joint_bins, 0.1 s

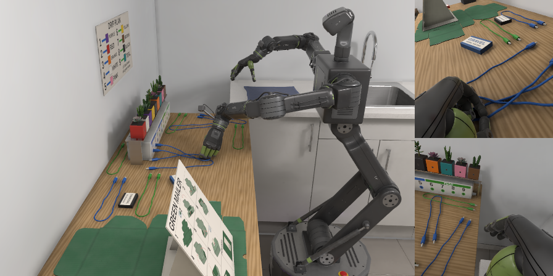R joints -2 99 14 127 -97 55 -111, 430 -300 198, 11 41 -90, 96 -27 0, 96, tips 15 -12 123, 21 106 124, 4 106 125, -13 107 122, -28 104 102. L joints 88 24 -110 79 52 -89 158, 616 217 -1, 43 -3 -90, -6 -100 0, 0, tips 17 -38 107, 19 -51 108, 7 -44 72, -10 -40 63, -21 -39 57. Torso joints 432. Base. Camera 489 1707 764, 6 -91 -41, -100 -6 -1

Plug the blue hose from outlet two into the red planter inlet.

128 128 128 128 128 128 128 255 128 128 128 128 128 128 128 128 128 128 128 128 128 128 128 129 131 128 134 128 126 130 0 128 128 128 128 128 128 128 128 127 128 128 126 128 127 127 128 128 128 128
